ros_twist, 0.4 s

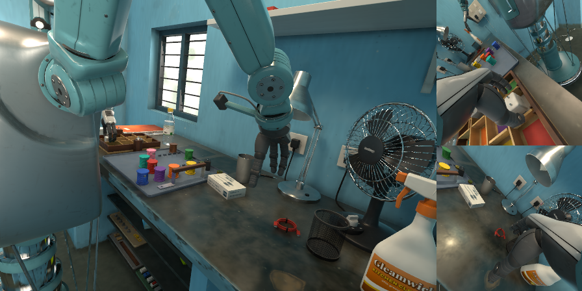R 302 -500 206, 0 0 -100, 100 0 0, 96, tips 15 -12 123, 21 106 124, 4 106 125. L 431 407 53, 0 0 -100, 14 99 0, 63, tips 15 -8 124, 21 -86 125, 4 -85 125. Base. Camera -135 -672 376, 79 56 -25, 60 -79 13

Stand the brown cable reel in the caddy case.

right_twist: {linear: {x: 0.000, y: 0.000, z: 0.000}, angular: {x: 0.00, y: 0.00, z: 0.00}}
right_gripper: {position: 0.096}
right_thumb: {thumb_x: 0.000, thumb_y: 0.000, thumb_z: 0.000}
right_index: {index_x: 0.000, index_y: 0.000, index_z: 0.000}
right_middle: {middle_x: 0.000, middle_y: 0.000, middle_z: 0.000}
left_twist: {linear: {x: 0.000, y: 0.000, z: 0.000}, angular: {x: 0.00, y: 0.00, z: 0.00}}
left_gripper: {position: 0.061}
left_thumb: {thumb_x: 0.000, thumb_y: -0.010, thumb_z: 0.001}
left_index: {index_x: 0.000, index_y: 0.012, index_z: 0.001}
left_middle: {middle_x: -0.001, middle_y: 0.003, middle_z: 0.000}
cmd_vel: {linear: {x: 0.000, y: 0.000}, angular: {z: 0.000}}
